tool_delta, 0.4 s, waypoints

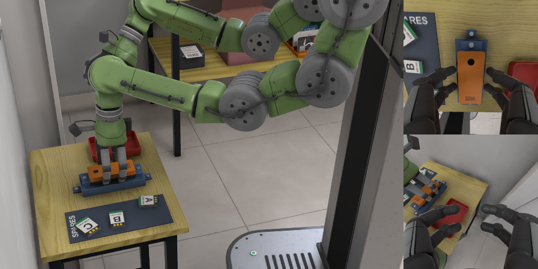R -255 767 1300, -48 71 -52, -74 0 68, 34, tips 18 -25 130, 18 25 131, -18 25 131, -18 -25 131. L -206 858 1096, -5 100 -2, -30 0 96, 55, tips 18 36 146, 18 -35 147, -18 -35 147, -18 35 147. Base. Camera 1552, 1 57 82, 100 -1 0

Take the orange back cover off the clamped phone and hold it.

R500500500500500500501t500500500i500500500m500500500r500500500 L499500499500500500487t500495501i500506500m500506500r500494500 B500500500
